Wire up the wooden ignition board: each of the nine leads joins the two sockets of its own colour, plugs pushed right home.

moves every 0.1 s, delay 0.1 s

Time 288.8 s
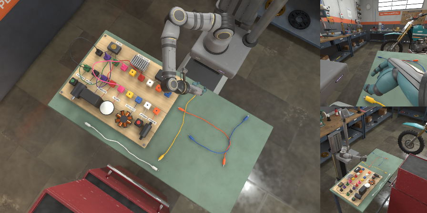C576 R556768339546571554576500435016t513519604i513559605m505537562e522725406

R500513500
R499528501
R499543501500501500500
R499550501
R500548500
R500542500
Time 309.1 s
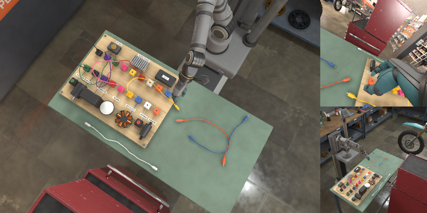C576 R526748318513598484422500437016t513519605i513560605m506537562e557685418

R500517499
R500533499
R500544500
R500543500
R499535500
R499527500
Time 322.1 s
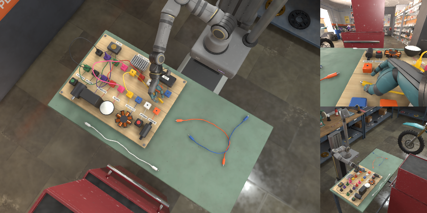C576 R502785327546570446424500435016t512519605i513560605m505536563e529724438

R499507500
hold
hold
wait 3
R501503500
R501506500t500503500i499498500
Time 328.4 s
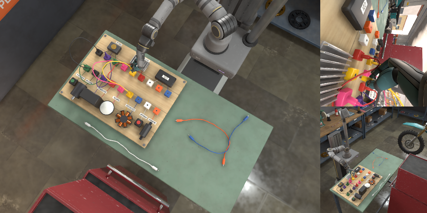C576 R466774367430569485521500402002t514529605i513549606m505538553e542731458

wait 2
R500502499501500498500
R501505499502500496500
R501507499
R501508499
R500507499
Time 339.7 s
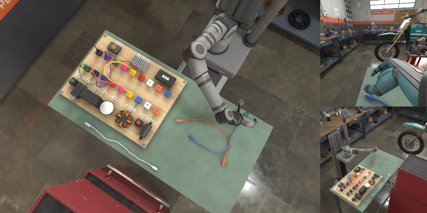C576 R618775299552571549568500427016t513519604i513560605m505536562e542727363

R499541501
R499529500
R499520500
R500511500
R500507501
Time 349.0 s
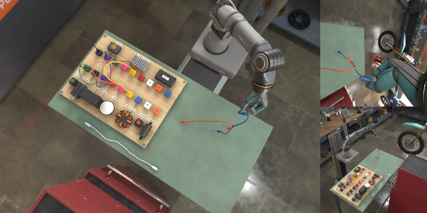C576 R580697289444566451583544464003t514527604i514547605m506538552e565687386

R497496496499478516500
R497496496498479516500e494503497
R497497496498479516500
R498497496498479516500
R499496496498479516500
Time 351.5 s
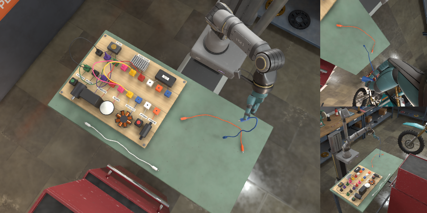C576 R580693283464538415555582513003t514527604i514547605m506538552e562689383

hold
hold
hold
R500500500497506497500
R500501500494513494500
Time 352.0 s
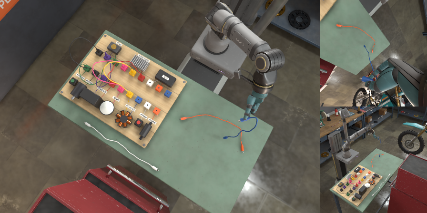C576 R580693283464538415556582513003t514527604i514547605m506538552e562689383

R501501501491519492500
R501501502490521491500
R501501503490521491500e507491516
R500502503491521491500
R499502505491521491500
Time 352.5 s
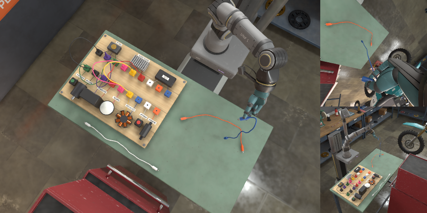C576 R580693284447532422564576488003t514527604i514547605m506538552e563686389

R499502506490522491500
R499503508490522491500
R498504510490522491500
R497505512491521491500
R497506513491521491500
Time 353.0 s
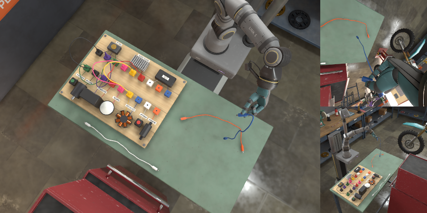C576 R579694287429530436564565459003t514527604i514547605m506538552e569682396

R495508514491521491500
R493509513490522491500
R487511510490522491500
R481512507490522491500t502510498
R475514504490521491500
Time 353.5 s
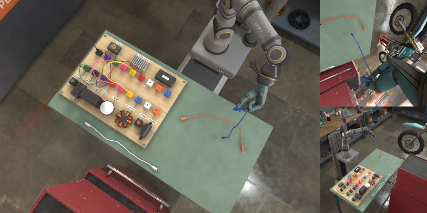C576 R576698293417532455555550434003t514527604i514547605m506538552e574680402

R472516503491521491500t502510497i501491497
R471520504491522491500
R472525505491522491500
R472530506490522491500
R471535507490522491500
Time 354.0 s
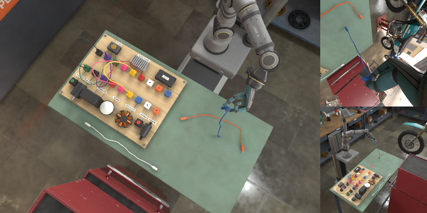C576 R566706295411538476537535414002t515528604i513548606m506538552e576680403

R470538508490522491500
R469541509490521491500t500509497i502490496
R466543511491521491500t500511497i502487496
R463544514491521491500t500513496i502486494
R458543518491522491500t500515495i502484493
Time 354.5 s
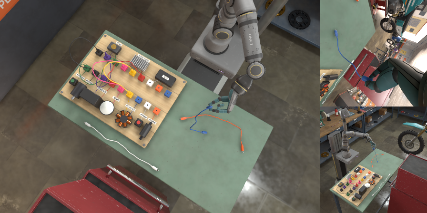C576 R554721300411546497513519403002t515527604i514547606m506538552e579680403

R453542523490522491500t501518494i504483492
R447538528490522491500t501520493i504481492e493500502
R444534532490521491500t500518494i503483493e485500506
R448527532492518492500t500511497i502489496e483501508
R455521528493515494500t499508497i501490496e484501508
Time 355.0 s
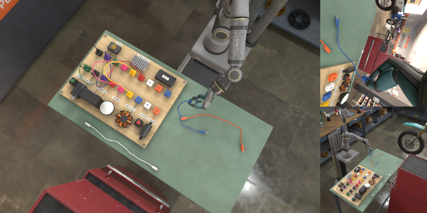C576 R535737311419557515485506401002t515528605i515547606m506538552e579680403

R461517525494513495500t500509497e487501507
R463516523495511496500e488501507
R457518528497508497500e483502511
R451521532e479503516
R445524537e479504518
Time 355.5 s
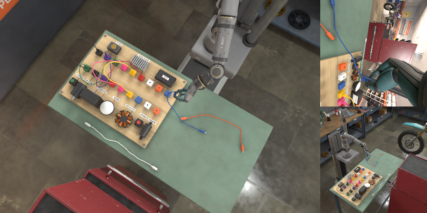C576 R519745322426563523470500405003t514527605i513547605m506538552e574680406

R443526537
R440526532e483504507
R438526524e468510504
R437526507t501511497i502489496e445521502
R438528491t501513496i502487495
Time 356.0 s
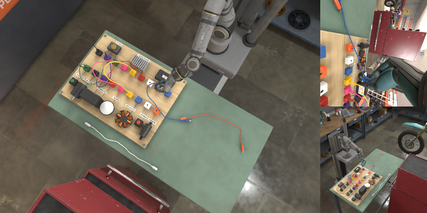C576 R497755335426564523469500405003t514527605i513547605m506538552e565682411

R443531478t501515495i503486494
R451534473t501517494i503484493
R466536476t501519493i503482492
R479535484t501521492i502480491
R490528491t502520492
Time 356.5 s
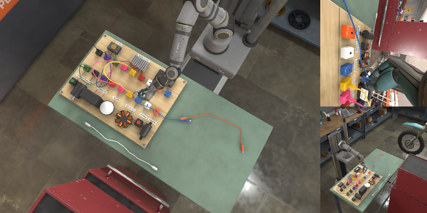C576 R477767328427564524469500405002t514528604i515547605m506538552e541695408

R495519496t502517494i502483493
R498511498t501511497i501489496
R499507500t502509497i501490496
hold
hold
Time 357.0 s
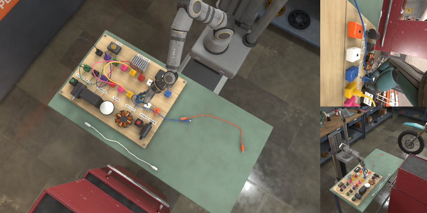C576 R475774327427564524469500405003t514527605i514547606m506538552e535701405

Ri501491497
hold
hold
R500502498501500500500
R500505497503500501500
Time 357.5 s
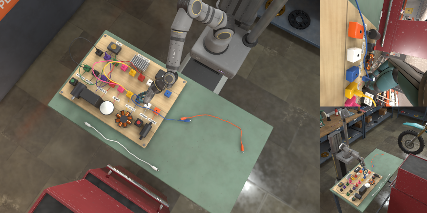C576 R475774327426564524469500405003t515527604i513548606m506538552e535702405

R500508497t500509497i502490496
R500508498
R499508500
R499507500
R500506500
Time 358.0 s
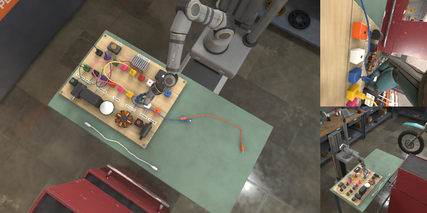C576 R475777326426562525469502405003t515527604i514547605m506538552e534703403

R500505500500499500500
R501505502500492500500
R501505503500485500500t500511497i501490496
R500505504500478500500t501513496i502487495
R500505505500475499500t502515496i502485495
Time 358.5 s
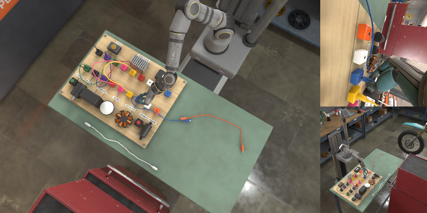C576 R475779326424562518478502402003t513527604i513547605m506538552e533704405

R500505505500474499500t503516495i503483493e494508532
R500505505500474499500t504518494i504481492e491513535
R499505505500475499500t504519493i504479490e490518535
R498505505500479500500e490519530
R498504502500492500500e492515517
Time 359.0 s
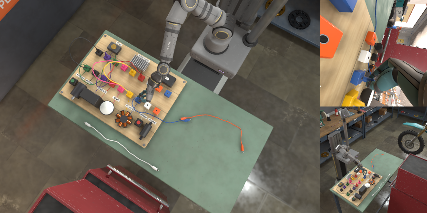C576 R476779326422562492512502401001t512528604i513547606m506538552e532706417

R498505500500506500500e494509502
R499505498500517499500e496503488
R499505498501523499500e498500480
R499505498501525499500e498500474
R498505498501526499500e500498469
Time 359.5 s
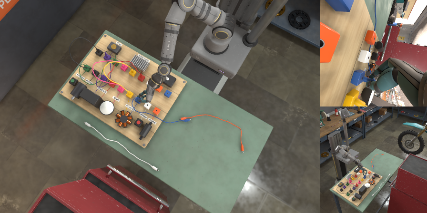C576 R476780326422562500501502400002t512528604i514547605m506538552e530709418

R498505498500527499500t506520493e500499467
R498505498500524499500
R498505500500511500500
R499505502501497500500
R499505504501491500500
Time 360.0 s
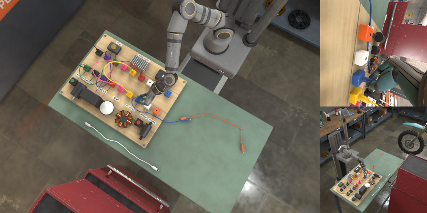C576 R475780326425562521474501403002t512528604i514547605m506538552e530708407

hold
hold
hold
hold
R499502500t505515495i503485494
R500500499t502505498i501495498
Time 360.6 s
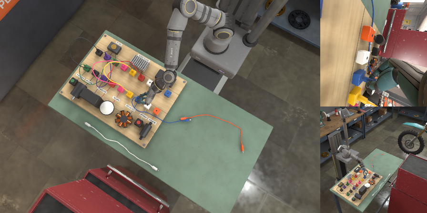C576 R476780326423562516482502402002t512528604i513547605m506538552e530707410

R500499499t500499500i499500500
Ri499501500
R498499501t500499500i500502500
R497498502t500498500i500502500
Rt500495500i499507500m500500501
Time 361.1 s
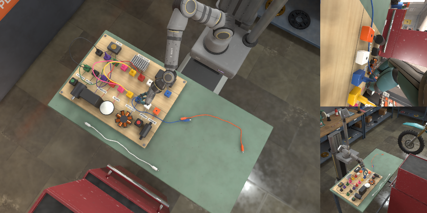C576 R476780326423562516482502402005t512526605i513550606m506538552e531707410

Rm500500502
R499499501t500499500i499504500m500500505
Rt501505500i501495500m500499509
R499500500t501507500i501493500
Rt501506500i501493500
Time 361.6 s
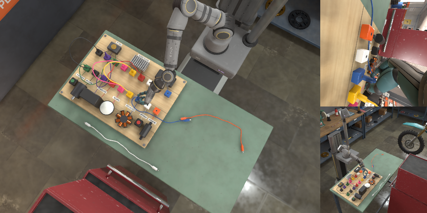C576 R475779327423562516481502402010t512523605i513555606m506537558e531706410

Rt500505500i500493500
Rt500505499i500493498
Rt502517494i503481492m500500498
Rt504528486i506472484m500500497
Rt504531484i506470482
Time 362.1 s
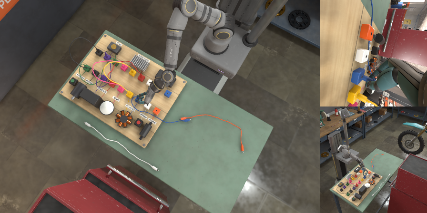C576 R475779326423562516481502402002t513528605i513548606m506537562e531706410

Rt504532484i507469482m500500497
R500501500
R500503501m500500497
R500504501
R500505501500499500500
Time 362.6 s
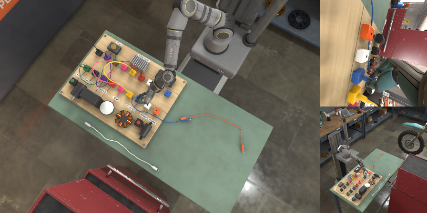C576 R475779326423562516482502402000t512529604i513548606m506537557e531707410

R500506502500493499500t505531484m500500498
R500506503500485499500
R500506504500479499500
R499506505501475499500i507468481m500501498
R499507505501474499500e495513529
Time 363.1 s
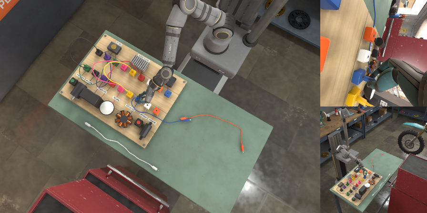C576 R475780326422562504497502400000t511530604i513549606m506537555e530707414

R499507505501477499500e494516528
R499507503500490499500e493517519
R499507501500505499500e493514506
R499507499500517499500e493511493
R499508498501523499500t508529485
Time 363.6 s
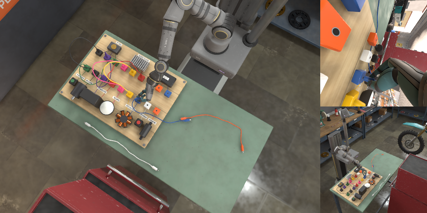C576 R475780327422562490513501401000t510531604i513549606m506538553e529711422

R499508498501525499500
R498508499501524499500
R498508501501511499500t510529485
R498508503501497499500
R498506504501491499500t508529485
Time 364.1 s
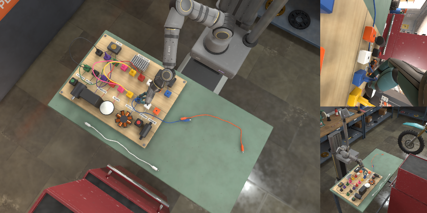C576 R475781326422562511488501401000t508531604i513549606m506538553e527713415

R498504503t506523490i505474487
R498502502t502508498i501491497
R498501501t500499500i500501500
R498500501t501498500
R499499500t501500500i500499500
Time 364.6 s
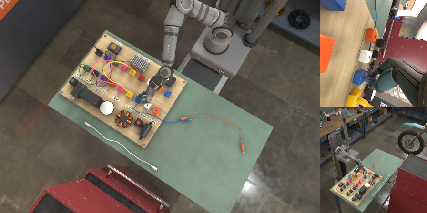C576 R475781327422562505495502400002t507529604i513551606m506538553e528712418

R503496500t501500500i500499500
R508493500t501497500i500503499
R513488500t503491500i500509498m500500503
R517484499t505488500i500511498m500500504
R521482499t504493501i500507500m500500504
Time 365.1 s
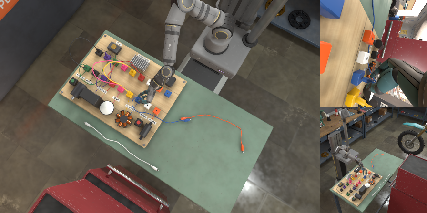C576 R477778327422563505495502400011t509523604i513556605m506538555e529710418

R522481499i500502500m500500505
R518485499t501501500
R511490499i500499500m500499504
R505495499
hold
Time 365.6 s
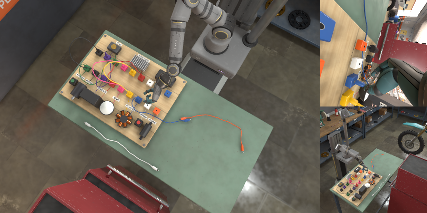C576 R484772326422563505495502400017t513519604i513560605m506537561e533704418

hold
R500500500
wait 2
R491507501i500499500
R483513501t500505499i500495499
R477517501t500501500i500499500
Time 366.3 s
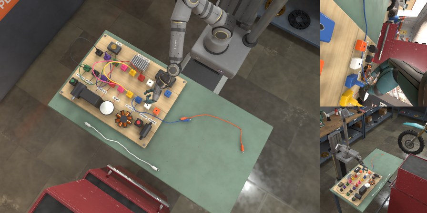C576 R484773326422563505495502400016t513519604i513559605m506536562e534704418

R477516501t500502500i500498500
R481514501t501509498i501491498m500500498
R485511501t500500501i500499500m499500500
R490507501t500503500i500497500
R494503500t499497501i499503501
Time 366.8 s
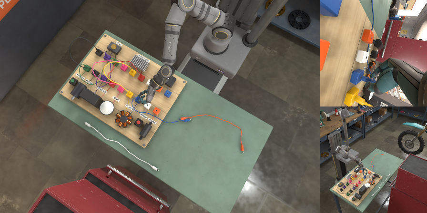C576 R476779327422563505495502400008t513525604i513554604m505536561e529709418

Rt500504499i500497499
Rt500498500i500502500m500500501
Ri500502501
Rt500500501i500501501
Rt500502500
Rt501509498i501492498m500500498
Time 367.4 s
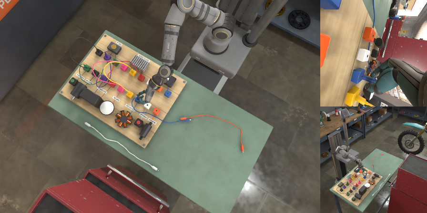C576 R475779327422563505495502400009t513524604i513555605m505536562e529710418

Rt500502500i500498500m500501500
Rt500507498i500493498m500500499
Rt501512496i502488496m500500497
Rt501513495i502488495
Rt501510497i501490497
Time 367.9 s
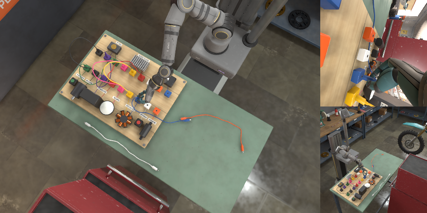C576 R475779327422563505495502400001t513530603i514550604m505537560e529710418

Rt501508498i501492498m500500497
Ri501493498
Rt501505498i501495498m500500497
Rt500503499i500497499
Rt500501500i500499500m500501498
Rt500501500m500501500
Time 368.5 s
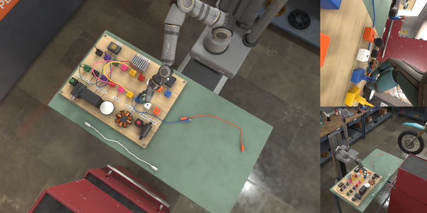C576 R475779327422563505495502400002t513529603i514551604m505537556e529710418

Rt500501500i499500500m500500501
R500500500t500499500i499501500m500499502
Rm500499503
R501500500t501505499i501495499m500500503
Rt501512496i502488496m500500501
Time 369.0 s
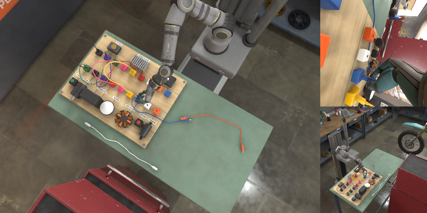C576 R475779327422563505495502400004t513528604i513552605m505536557e529710418

Rt502518493i503482493m500501498
Rt502518493i503483493m500500497
R500499500
R500497500m500500498
R500494500m500500498
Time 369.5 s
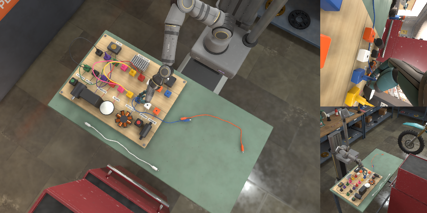C576 R475779327422563505495502400000t513530603i514550605m505537555e529710418

R500491500m500501498
R500488500
R500487500
R500490500
hold
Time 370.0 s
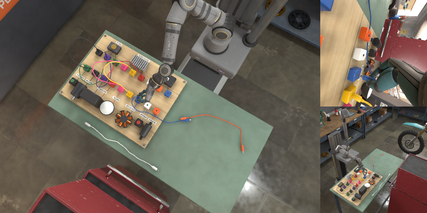C576 R475775327422563505495502400001t513531603i514550605m505538553e531708418

hold
hold
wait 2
R499501499498507500500
R498502498496515500500
R497503498494521500500
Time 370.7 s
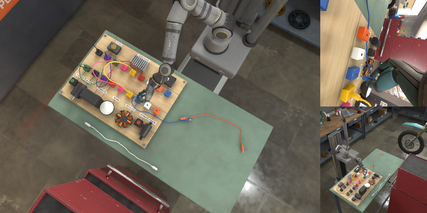C576 R475775327422563507492501400001t513531603i514550605m505538553e531707417

R497503498493522501500
R498503499495516501500
hold
R500500500499504500500
hold
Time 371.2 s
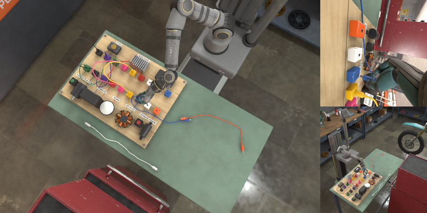C576 R474776327425563520470495405001t513531603i514550605m505538553e528710412

hold
hold
R499500500501500499500e498502501
R499501500501500497500
R499503500
R499505500501500498500
